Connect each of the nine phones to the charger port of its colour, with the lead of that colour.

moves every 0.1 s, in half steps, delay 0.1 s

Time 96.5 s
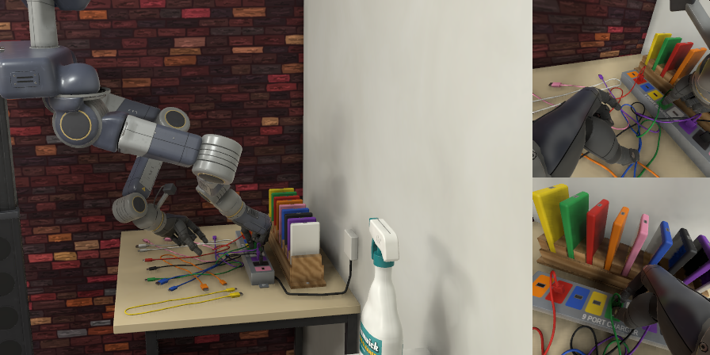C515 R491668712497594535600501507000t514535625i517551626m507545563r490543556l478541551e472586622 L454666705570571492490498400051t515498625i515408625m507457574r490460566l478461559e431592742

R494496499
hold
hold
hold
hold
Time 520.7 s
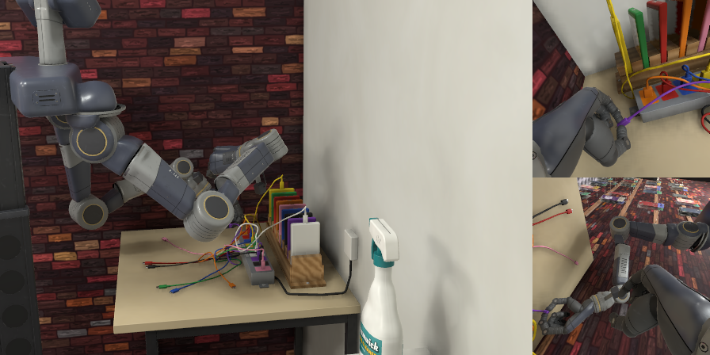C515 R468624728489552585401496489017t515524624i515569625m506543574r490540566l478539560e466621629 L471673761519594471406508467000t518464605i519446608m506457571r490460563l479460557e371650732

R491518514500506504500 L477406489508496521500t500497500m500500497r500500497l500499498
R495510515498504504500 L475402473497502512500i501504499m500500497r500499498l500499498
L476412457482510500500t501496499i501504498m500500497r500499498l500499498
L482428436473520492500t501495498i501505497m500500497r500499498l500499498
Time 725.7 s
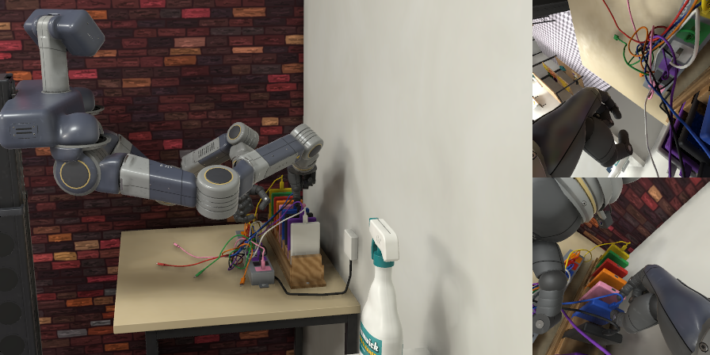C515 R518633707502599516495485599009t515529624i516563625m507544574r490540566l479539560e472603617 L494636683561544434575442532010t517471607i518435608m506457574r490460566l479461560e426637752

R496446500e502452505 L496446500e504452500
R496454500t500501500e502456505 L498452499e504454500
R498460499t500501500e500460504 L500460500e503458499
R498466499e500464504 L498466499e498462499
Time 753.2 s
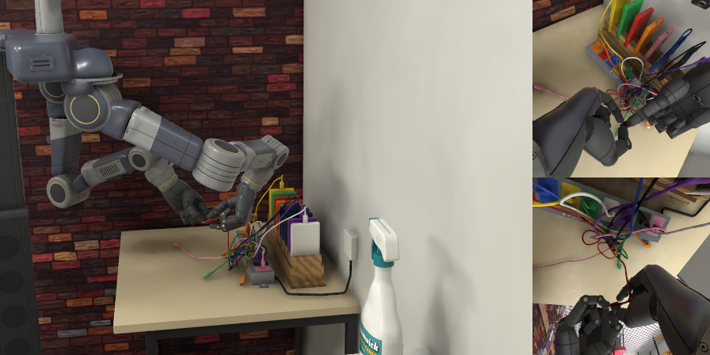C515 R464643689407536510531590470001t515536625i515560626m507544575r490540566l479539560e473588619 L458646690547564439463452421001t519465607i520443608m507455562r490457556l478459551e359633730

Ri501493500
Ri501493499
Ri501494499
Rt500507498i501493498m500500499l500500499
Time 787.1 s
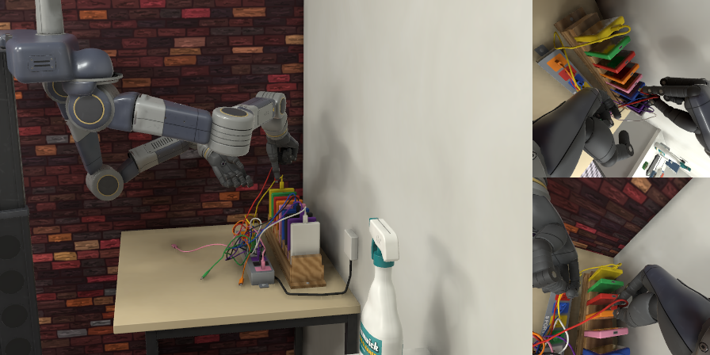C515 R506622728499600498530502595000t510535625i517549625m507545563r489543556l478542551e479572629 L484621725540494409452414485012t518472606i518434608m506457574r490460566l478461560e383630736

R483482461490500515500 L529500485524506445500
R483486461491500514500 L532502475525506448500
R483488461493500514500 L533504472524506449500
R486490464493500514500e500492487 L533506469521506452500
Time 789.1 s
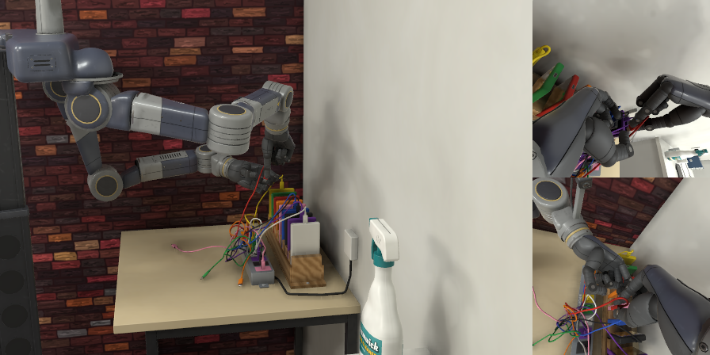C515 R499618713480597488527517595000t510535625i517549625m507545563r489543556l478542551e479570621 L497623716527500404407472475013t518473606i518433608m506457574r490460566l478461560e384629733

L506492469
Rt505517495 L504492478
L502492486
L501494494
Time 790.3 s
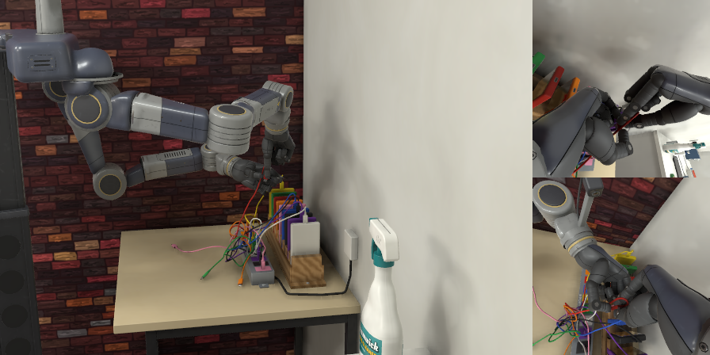C515 R499618713480597488527517595000t510535625i517549625m507545563r489543556l478542551e479570621 L499621709523500403407469478008t518469606i518436608m506457574r490460566l478461560e387628733

Li501505500
Lt500499500i501505500
Lt500497500i500505500
Lt500496500i500505500
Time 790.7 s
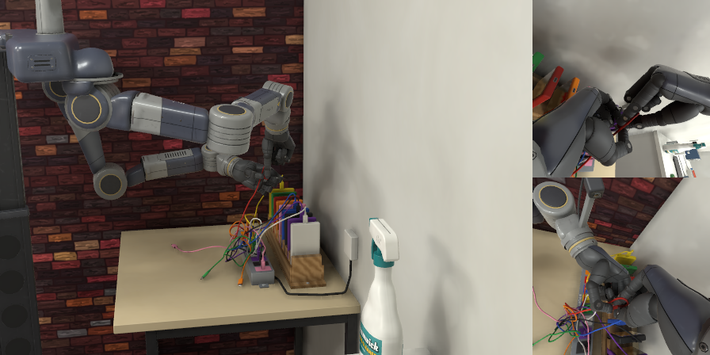C515 R499618713480597488527517595000t510535625i517549625m507545563r489543556l478542551e479570621 L499621709523500403407469478004t518468606i519442608m506457574r490460566l478461560e387628733

Lt500500499i500501500
Lt500498499i501503498m500500499l501500499
Lt500495497i501506496m500500497r500500497l501500497
R498498499 Lt500493497i501507496
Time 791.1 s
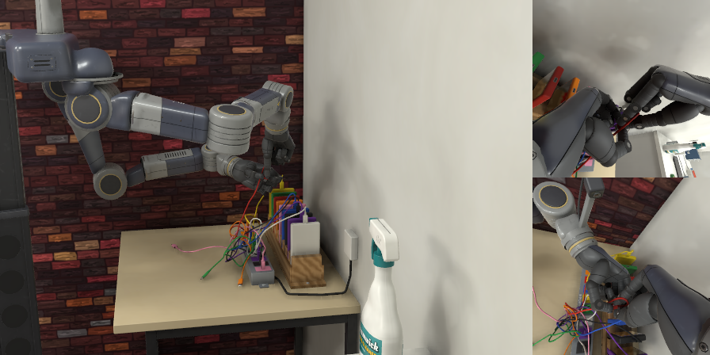C515 R499618713480597488527517595000t510535625i517549625m507545563r489543556l478542551e479570621 L499621709523500403407469478002t518467606i519443608m506457574r490460566l479461559e387628733

Lm500500497r500500497
Lm500500497r500500497l501499497
Rt506517495 Lm500500497
Rt506512496i501493497m500500502r500499502l500499501 Li501507497m500500497r500500497
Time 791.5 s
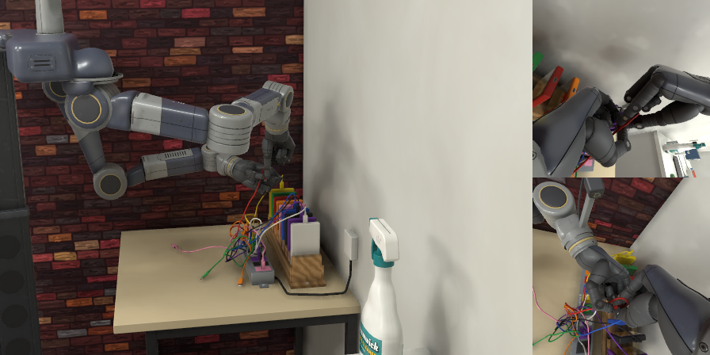C515 R499618713480597488527517595000t510535625i517549625m507545563r489543556l478542551e479570621 L499621709523501403407469478001t517466606i519444608m506457570r490460562l479461556e387628733

Rt505502499i499505500m500499507r500498506l501498505 Lt501494497m500500497r500500497l500500498
Rt505496499i498513500m500499507r500499506l501499506
Rt505495500i498513500m500500506r500498508l501498507 Lm500500497r500499497l500500498
Rt505494500i499511500
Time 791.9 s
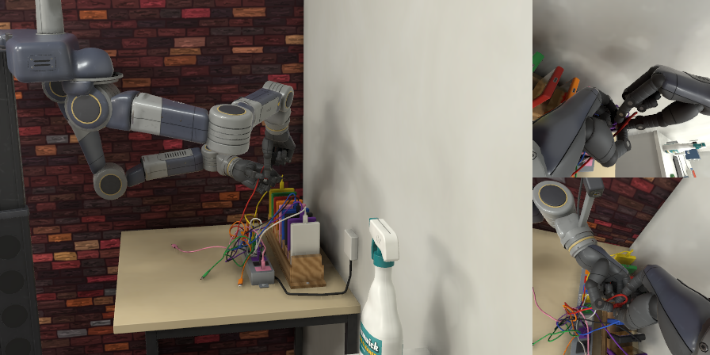C515 R499618713480597488527517595001t512534624i516557625m507544570r490541561l479540556e479570621 L499621709523501403407469478001t518466606i518444608m506456566r490460559l479460553e387628733

Rt504495500i499504500m499500502
Rt504496500m499500502l500500501 Lm500499498r500499499l500499499
R496500500i500499500
Rm500500502
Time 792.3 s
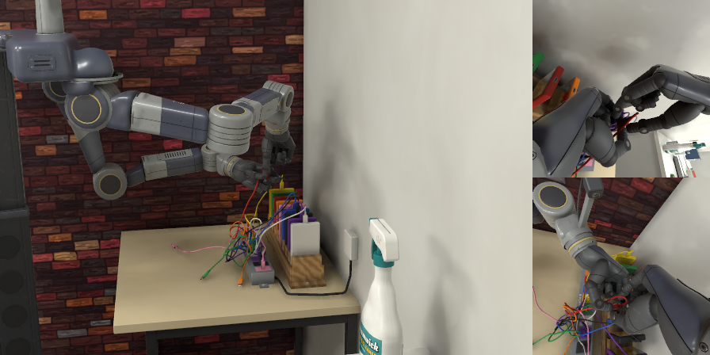C515 R499617713480597488527517595011t516528624i515564625m506544572r490540566l478539559e479570621 L499622709523500403407469478001t517466606i518444608m506456564r490459557l479460552e387628733

Rt501500500 Lm500499499r499499499l500499499
R498498499500498500500t501501500
R499496497502494501500
R499494497504486502500t501502500
R500494496506478501500t499502500
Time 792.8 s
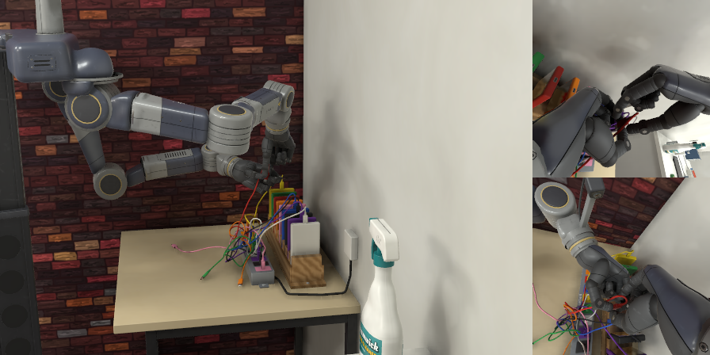C515 R499617713480597488526517595010t516528624i515563625m506544574r490540566l478539559e479570621 L499621709523500403407469478001t517466606i518444608m506455562r490458556l478459551e387628733

R500496496510472503500
R500496496512470503500t498501500
R499496497510470503500
R496498500508472502500
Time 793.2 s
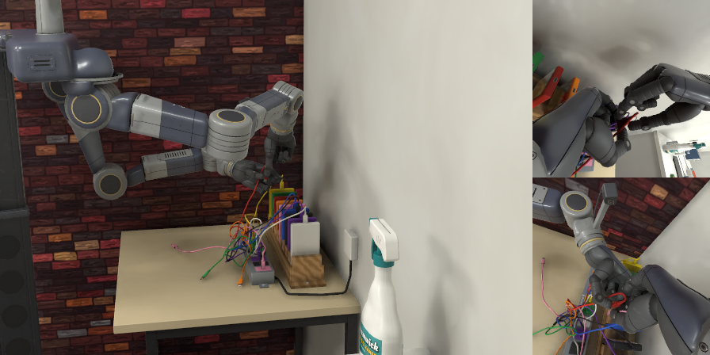C515 R500616712480598491506511599008t516530624i515563625m506544574r490540566l478539559e478573621 L499621709523500403407469478002t518466606i518444608m506455562r490458556l478458551e387628733

R496498500506478501500
R498498499506484501500
R498498499504490502500
hold
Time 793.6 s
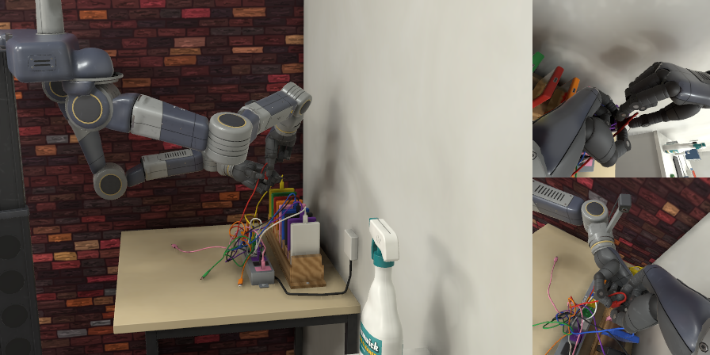C515 R500616712480598493489505599008t515530624i515563625m506544574r490540566l478539559e478575624 L499621709523500403407469478002t518466606i518444608m506455562r490458556l478458551e387628733

hold
R494498504492492494500t500503500i500497500e506480516
R492496507486484487500t500504500i500496500
R492496507491488491500t500504500i500496500
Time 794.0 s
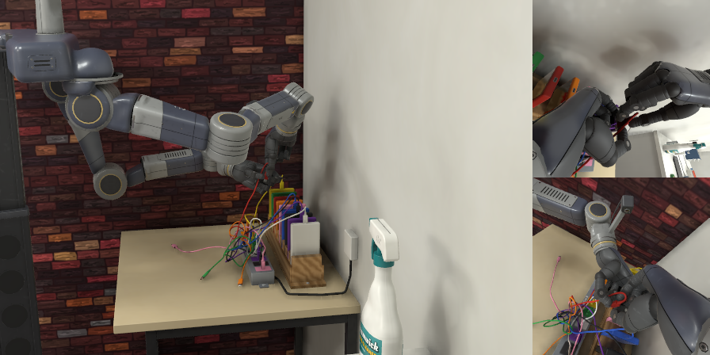C515 R500616712482598490485507599007t515531624i515563625m506544574r490540566l478539559e478574625 L499621709523501403407469478002t518466606i518444608m506455562r490458556l478458551e387628733

R494498504497496496500t500504500i501496500
R498498499t500504500i501496500
Rt500504500i501496500
Rt499500500i500496500
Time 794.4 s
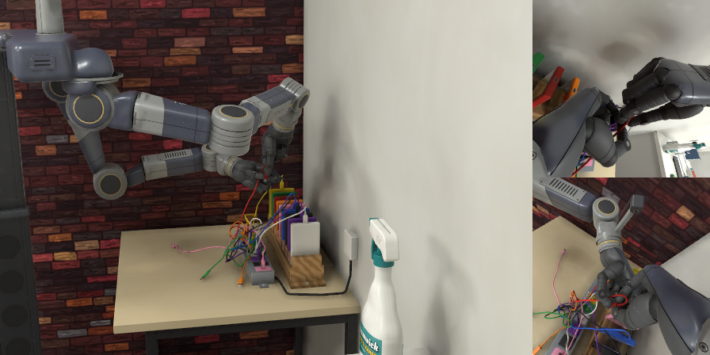C515 R499616713487598485480512597000t515535624i516558625m506544574r490540566l478539559e479571628 L499621709523500403407469478002t518466606i518444608m506455562r490458556l478458551e387628733

Rt500499500i500495500
Ri500495500
Ri501494499
Rt500506498i501495498
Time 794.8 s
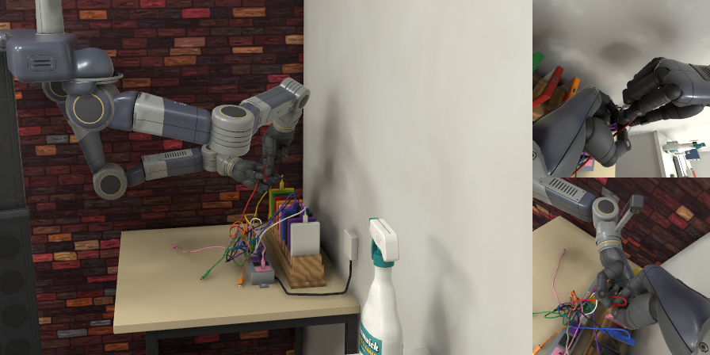C515 R499616713487598485480512597000t515534625i516554626m506544574r490540566l478539559e479571628 L499621709523500403407469478002t518466606i518444608m506455562r490458556l478458551e387628733

Rt501512497i502491497m500500498r500501498l501500498
Rt501515496i502488495m500500497r500500497
Rm500500497l501501497
Rm500500497r500500497
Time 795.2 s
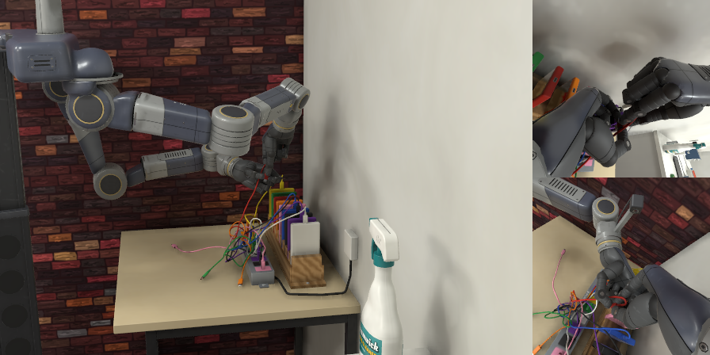C515 R499616713487598485480512597000t515536624i517553626m506544572r490540564l479539558e479572628 L499621709523501403407469478002t518466606i518444608m506455562r490458556l478458551e387628733

Rm500500497r500500497l501500498
Rm500500497l500500498
Rm500500497r500500497l500500498
hold
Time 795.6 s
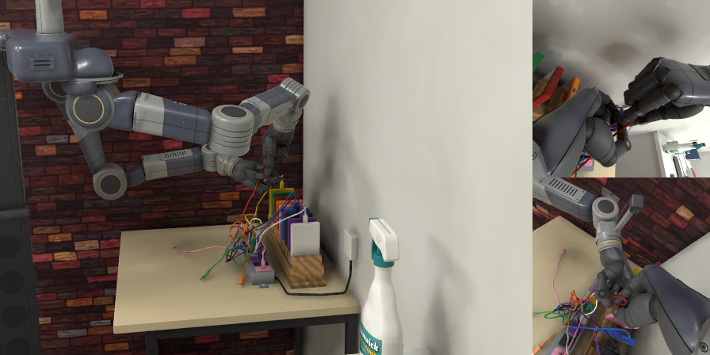C515 R499616713487598485480512597000t515536625i516553626m506544569r490540561l479540555e479572628 L499621709523500403407469478002t518466606i518444608m506455562r490458556l478458551e387628733

Rm500500497r500501497l500501498
hold
Rm500500497r500501498l500501498 Lr500499500
Lt500495498i501505497m500501501r500499501l500500501
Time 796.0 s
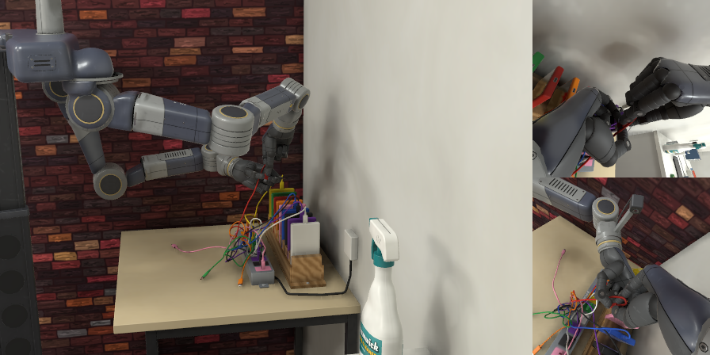C515 R499616713487598485480512597000t515536625i516553626m506544565r490541558l478541553e479572628 L499621709523500403407469478002t518466606i518444608m506455562r490458556l478458551e387628733

Lt500501501i500498499m500501505r500501502
Rm500501499r500501499l500501499 Lt500507501i499490500m500503508r500502505l501502504
Lt500509502i499489500m500501508r500502509l501502507
Lt500509501i499490500m500500507
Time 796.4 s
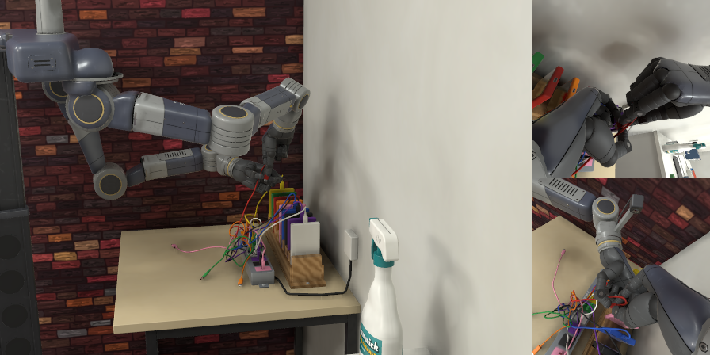C515 R499616713487598485480512597000t515537625i516553626m506545563r490541557l478542551e479572628 L499621709523500403407469478007t518469607i518438608m506457568r490459559l478460553e387628733

Rr500502499 Lt499503499i499496499
Lt500500499i500499500l500500502
Lm500500501
hold
L496498500
hold
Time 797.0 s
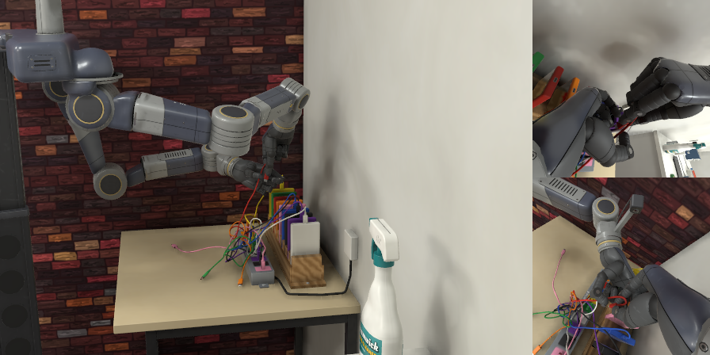C515 R499616713487598485480512597000t515537625i516553626m506545563r490543556l478542551e479572628 L499621709523500403407469478015t517474607i517432608m506457574r490459566l478461559e387628733

L496498500
L493500501
L492500503
L490502511
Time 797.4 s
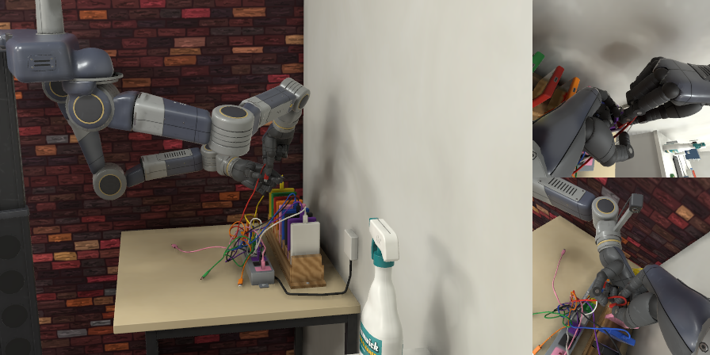C515 R499616713487598485480512597000t515537625i516553626m506545563r490543556l478542551e479572628 L498621709523501403407469478015t517474607i517432608m506457574r490459566l478461559e387628733

L491504520
L488504530
L485504535
L487504527500502500500
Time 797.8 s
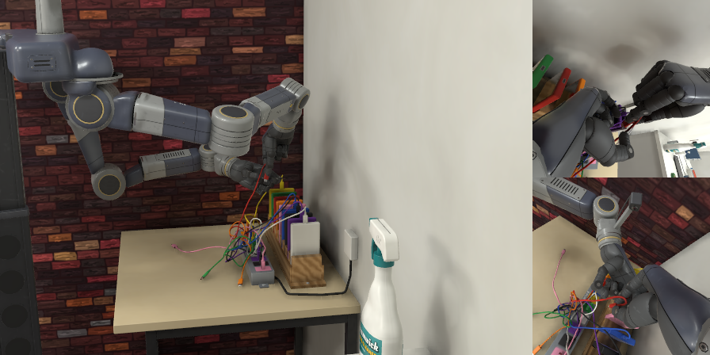C515 R499616713487598485480512597000t515537625i516553626m506545563r490543556l478542551e479572628 L497622713523500403407469478015t517474607i517432608m506457574r490459566l478461559e386629734

L492500512
hold
hold
L494498499499500502500i500501500
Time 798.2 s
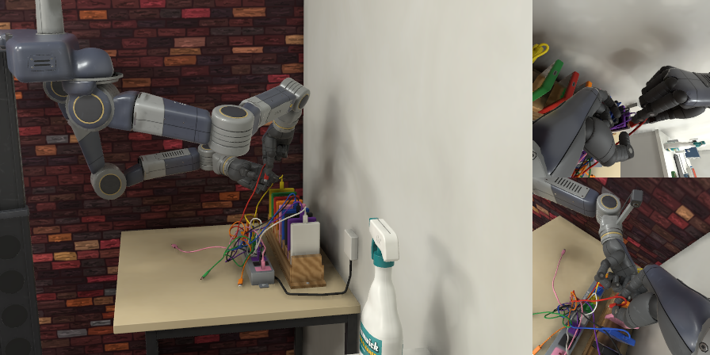C515 R499616713487598485480512597000t515537625i516553626m506545563r490543556l478542551e479572628 L495623717522500402407469479015t517474607i517432608m506457574r490459566l478461559e386629735

L476488500496500509500t500499499i500502499
L456478499490500517500t500497499i500504499m500500499r500500499l501500499
L451476496484502524500t500500499i500501500m500500501r500501500l501500500
L456482495481502531500t500498499i500503499m500500499r500500499
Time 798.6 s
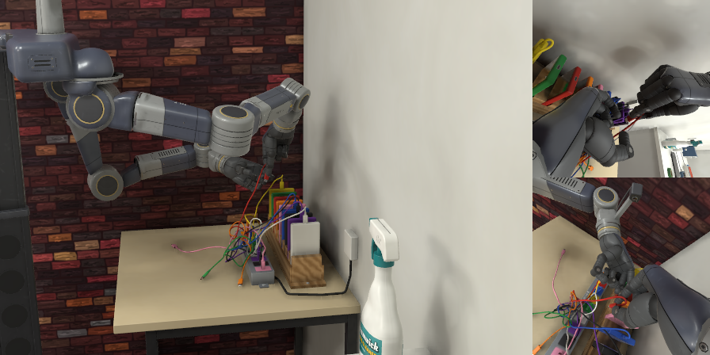C515 R499616713487598485480512597000t515537625i516553626m506545563r490543556l478542551e479572628 L491620716522498403410462480013t517473606i517434607m506457574r490459566l478461559e383630734

L463488493480502537500t500498501i500501501m500500501r500500501
L468492493481502540500t500499500i500502499m500499500r500499500
L472496493480500541500t500499501i500500501m500500501r500500501
L477498493480500541500
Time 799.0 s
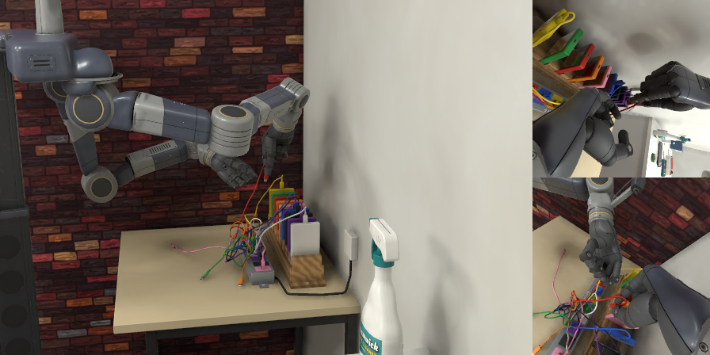C515 R499616713487598485480512597000t515537625i516553626m506545563r490543556l478542551e479572628 L483617715523490403423437488010t517471606i518435608m506457574r490460566l479461559e380631734

R497498501 L481500493482498542500
R499500502 L484502492486498544500
R505502509 L486504491488498543500
R509504518501500498500 L489504490488496543500
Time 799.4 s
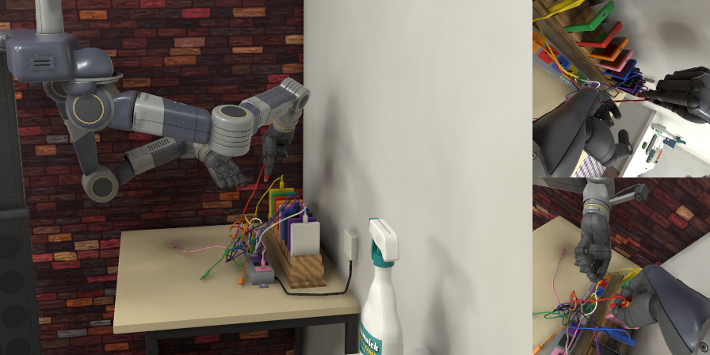C515 R499616713487598485480512597000t515537625i516553626m506545563r490543556l478542551e479572628 L479618714529486405448415497010t517471607i518435608m506457575r490460566l479461559e381630734

R509508533503506488500 L491506491488496543500
R508512544506512478500 L493508492490494544500
R506516552508514470500 L493510492490494544500
R508520557509516467500e500498513 L495512491488492543500
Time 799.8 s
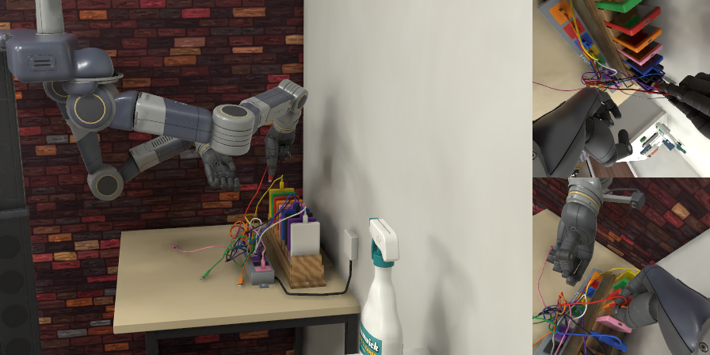C515 R502618720494599488485511598000t515537625i516553626m506545563r490543556l478542551e479572631 L478619712536489408478403503010t517471607i518435608m506457575r490460566l479461559e384629735

R514524560510516465500 L502512492488490543500
R519526558508514464500 L506516492488490543500
R518526546507510468500 L512520493489490541500
R517526530506506474500 L519524493491490538500
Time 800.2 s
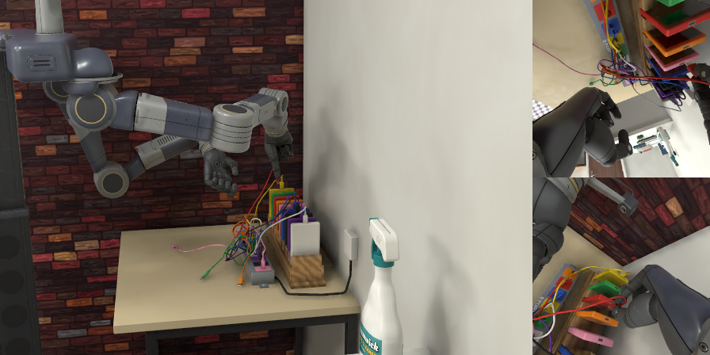C515 R507623733518598493499507600000t514537624i516553626m506545563r490543556l478542551e479572636 L478623711546494411510401512010t517471607i518435608m506457575r490460566l479461559e389628736

R514524518504504482500 L525528494492490530500
R508522511502502486500 L529530494494492522500
R503518504 L520518496498496513500
R500512500 L505504498500498504500
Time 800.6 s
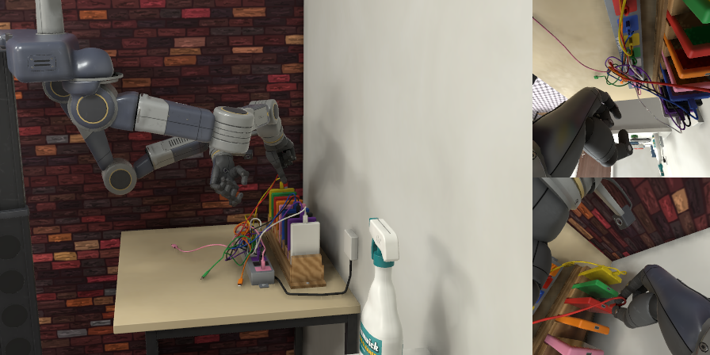C515 R511629738532594495503504600000t514537624i516553626m506545563r490543556l478542551e479574639 L484629710552500415532407519010t517471607i518435608m506457575r490460566l479461559e394625736

R498506499
hold
hold
hold
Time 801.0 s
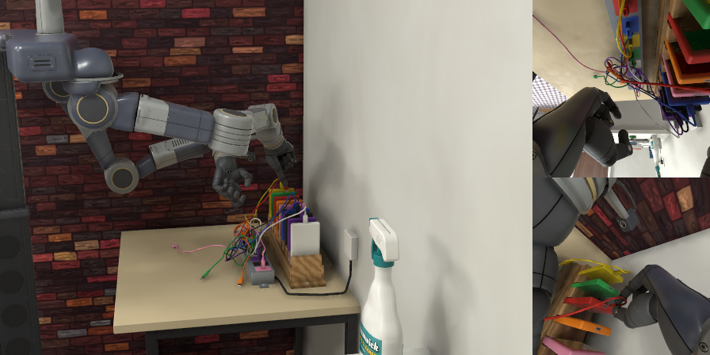C515 R511631738533594495503504600000t514537624i516553626m506545563r490543556l478542551e478575639 L485630709553501415534408520010t517471607i518435608m506457575r490460566l479461559e395625736

R501502498502498510500
R505504498502494519500
R505502498502492523500
R504502500502492523500
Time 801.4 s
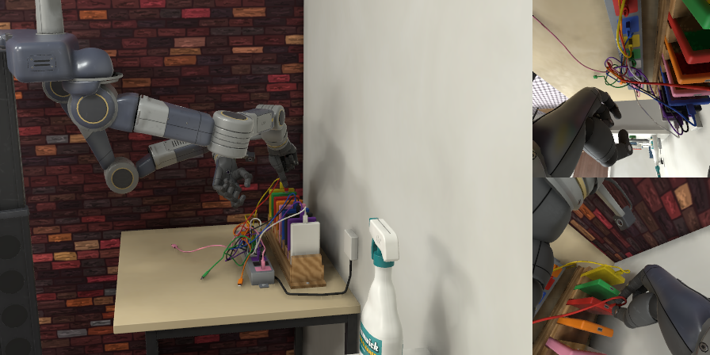C515 R511632738525597497500503600000t514537624i516553626m506545563r490543556l478542551e478576639 L485630709553501415534408520010t517471607i518435608m506457575r490460566l479461559e395625736

R506506501501492525500
R507506499500494527500
R503502499500496518500
R500500500
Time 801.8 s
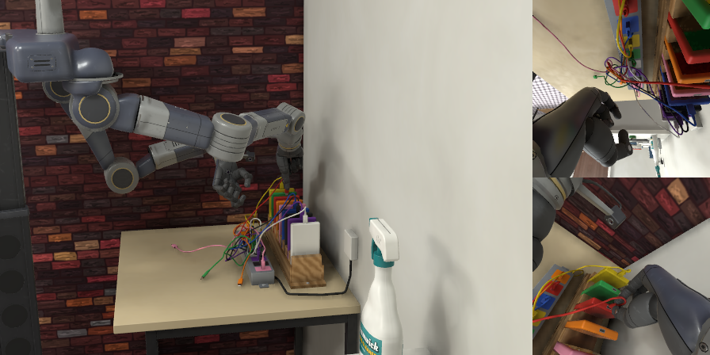C515 R513633738506600499494502600000t514537624i516553626m506545563r490543556l478542551e477579644 L485630709553501415534408520010t517471607i518435608m506457575r490460566l479461559e395625736

R498498499499500502500
hold
hold
R498500499501500498500
hold
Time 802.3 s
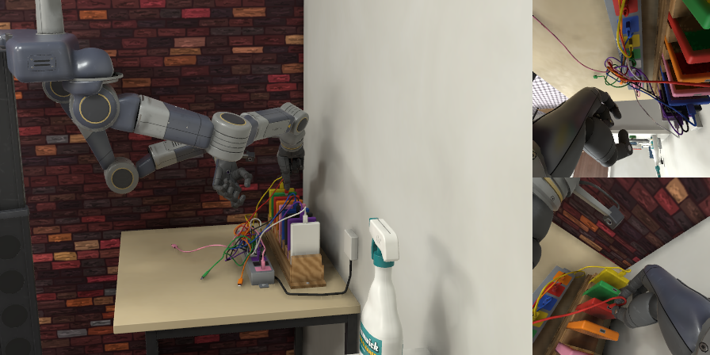C515 R513633738505600498494502600000t514537624i516553626m506545563r490543556l478542551e476579646 L485630709553501415534408520010t517471607i518435608m506457575r490460566l479461559e395625736

hold
R498500499e502494505
R498502499
R498502499
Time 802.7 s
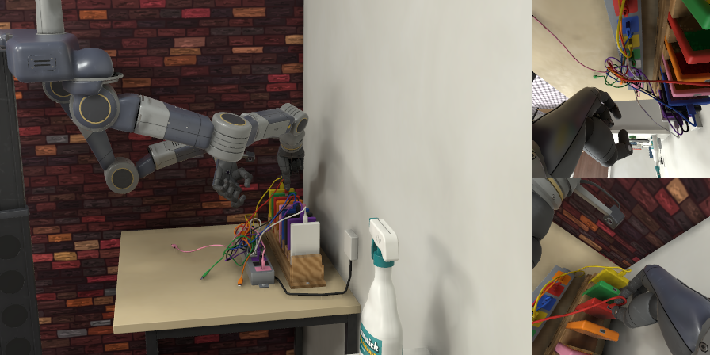C515 R513634738505600499494502600000t514537624i516553626m506545563r490543556l478542551e476578646 L485630709553501415534408520010t517471607i518435608m506457575r490460566l479461559e395625736

hold
hold
R496498498501502498500
R495494497501504498500
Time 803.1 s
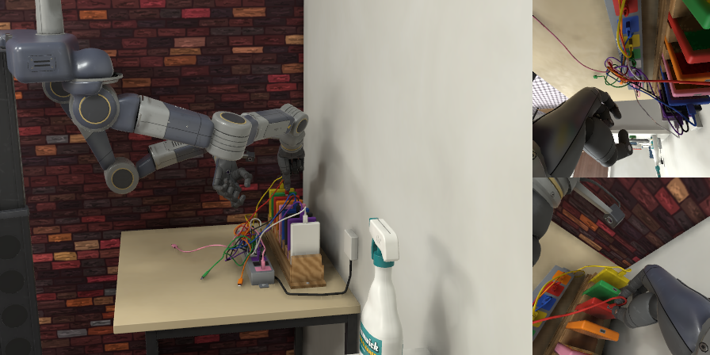C515 R513634738505600499494502600000t514537624i516553626m506545563r490543556l478542551e476578646 L485630709553501415534408520010t517471607i518435608m506457575r490460566l479461559e395625736

R496494498504504497500
R496496500
R496500500503502499500
hold
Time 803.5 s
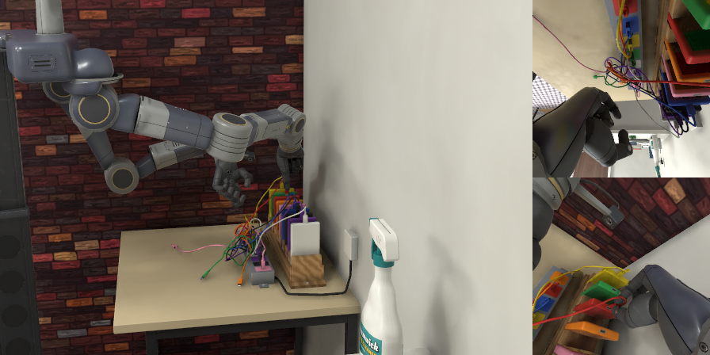C515 R512633738507600500496500600000t514537624i516553626m506545563r490543556l478542551e477579644 L485630709553501415534408520010t517471607i518435608m506457575r490460566l479461559e395625736

R498502499
R498504499
hold
hold
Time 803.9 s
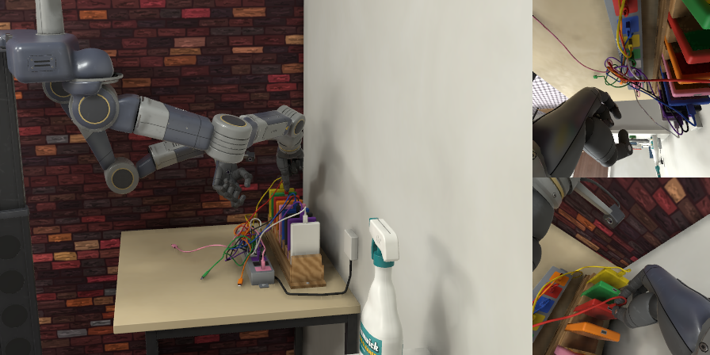C515 R512634738507600501497499600000t514537624i516553626m506545563r490543556l478542551e477579643 L485630709553501415534408520010t517471607i518435608m506457575r490460566l479461559e395625736

R498500499504500497500
R499502497506500496500
R497502496508500497500t502514495
R496504498508500497500
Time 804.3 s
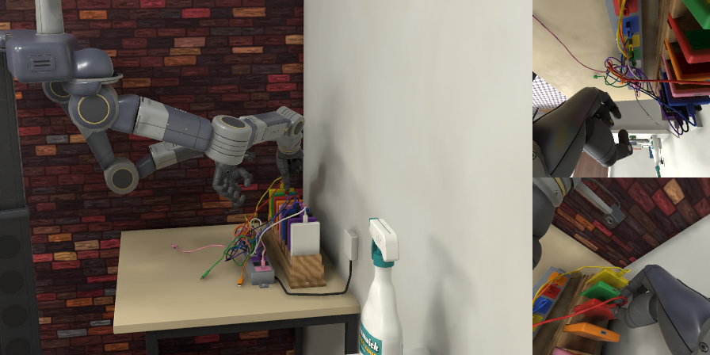C515 R513634738509600503497497600000t514537624i516553626m506545563r490543556l478542551e476580642 L485630709553501415534408520010t517471607i518435608m506457575r490460566l479461559e395625736

R499504497508500497500
R499506497506500496500
hold
hold
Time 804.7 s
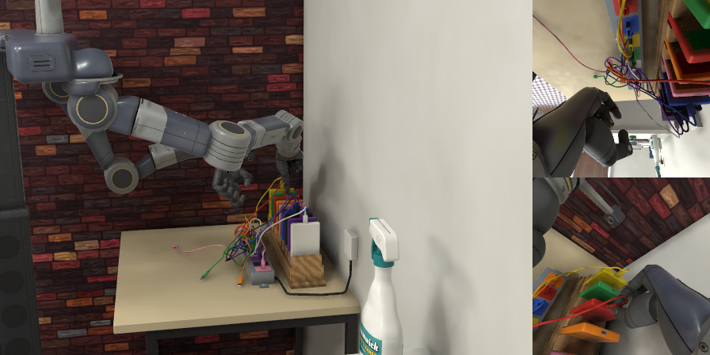C515 R513634738511599509497491600000t514537624i516553626m506545563r490543556l478542551e476583639 L485630709553501415534408520010t517471607i518435608m506457575r490460566l479461559e395625736

hold
hold
R496506498502500501500
Ri503486495
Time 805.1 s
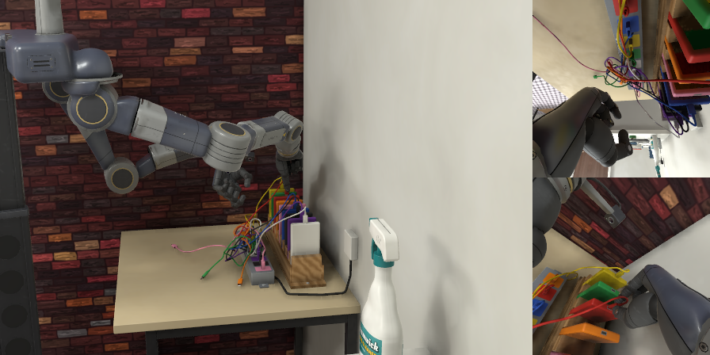C515 R513634738511599509497491600000t514537624i516553626m506545563r490543556l478542551e476583639 L485630709553501415534408520010t517471607i518435608m506457575r490460566l479461559e395625736

R497506496502500501500t503514495
R497508496502500501500i502485494
R496510498502500501500
hold
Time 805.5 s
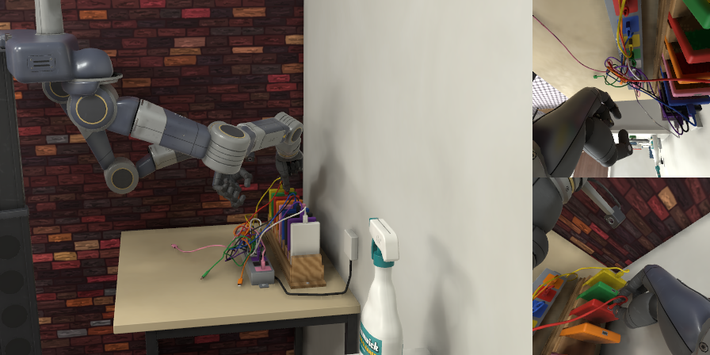C515 R512634738510599511497489599000t513538624i518553626m506545563r490543556l478542551e476584638 L485630709553501415534408520010t517471607i518435608m506457575r490460566l479461559e395625736

hold
R499510497500504500500
R499510497500508500500
R497508496500510500500
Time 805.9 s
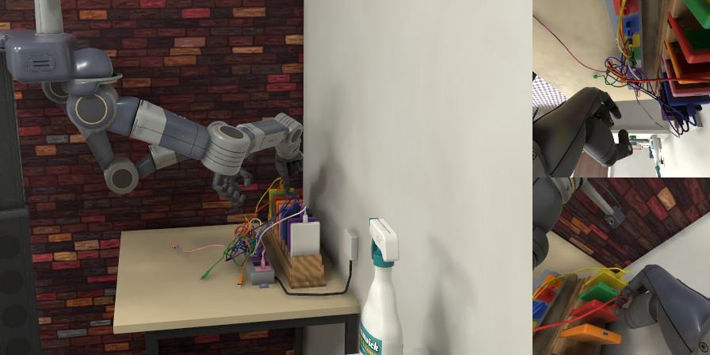C515 R512635738511599512498488599000t513538624i516553626m506545563r490543556l478542551e476584637 L485630709553501415534408520010t517471607i518435608m506457575r490460566l479461559e395625736

R497508496500510500500
R500510496500510500500
R499510497497508501500
hold
